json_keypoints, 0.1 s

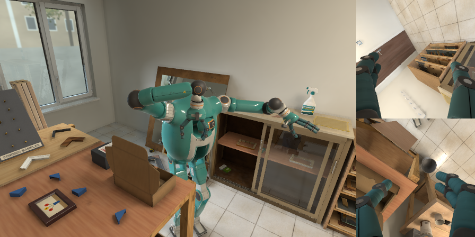R 389 -259 187, -1 -4 -100, 43 90 -4, 80, tips 0 -53 146, 12 44 147, -12 44 147. L 560 392 130, 65 44 -62, -75 21 -63, 126, tips 0 75 145, 12 -74 147, -12 -74 147. Base. Camera 1111 -769 637, -80 47 -38, 50 87 2
{"right": {"points": [390.6, -254.7, 307.2, 368.0, -304.7, 189.3, 410.9, -214.1, 185.4], "thumb": [0.0, -53.0, 145.8], "index": [11.5, 44.4, 146.8], "middle": [-11.5, 44.4, 146.8]}, "left": {"points": [481.8, 339.0, 204.2, 504.9, 407.7, 83.9, 614.1, 376.9, 175.9], "thumb": [0.0, 75.1, 145.4], "index": [11.5, -74.1, 146.5], "middle": [-11.5, -74.1, 146.5]}, "base": [0.0, 0.0, 0.000]}

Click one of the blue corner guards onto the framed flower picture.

{"right": {"points": [360.9, -305.9, 296.7, 337.9, -347.8, 179.2, 381.0, -277.1, 174.7], "thumb": [0.0, -44.5, 145.8], "index": [11.5, 32.4, 146.8], "middle": [-11.5, 32.4, 146.8]}, "left": {"points": [482.0, 339.2, 204.2, 505.0, 408.0, 83.9, 614.2, 377.2, 175.9]}, "base": [-0.1, 0.0, 0.000]}
